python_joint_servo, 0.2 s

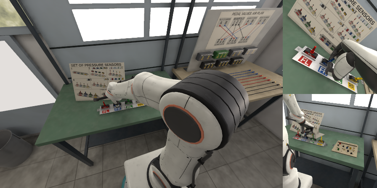R joints -22 -1 128 -51 26 55, 560 158 897, 4 0 -100, 100 -6 4, 0, tips 24 52 152, 27 77 154, 9 64 89, -14 60 80, -31 59 73. Torso joints 422. Base. Camera 18 132 1492, 69 -21 -70, -30 -95 0
arm.servo_j([-0.383, -0.021, 2.233, -0.883, 0.455, 0.963])
arm.gripper.move(0.000)
arm.move_thumb(0.024, 0.052, 0.152)
arm.move_index(0.027, 0.077, 0.154)
arm.move_middle(0.009, 0.064, 0.089)
arm.move_ring(-0.014, 0.060, 0.080)
arm.move_little(-0.031, 0.059, 0.073)
torso.move(0.422)
base.move(0.000, 0.000, 0.000)

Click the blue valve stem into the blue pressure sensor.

arm.servo_j([-0.384, -0.023, 2.231, -0.872, 0.471, 0.942])
arm.move_thumb(0.026, 0.060, 0.151)
arm.move_index(0.027, 0.070, 0.152)
arm.move_ring(-0.015, 0.061, 0.079)
arm.move_little(-0.030, 0.059, 0.073)
base.move(0.000, 0.000, 0.001)
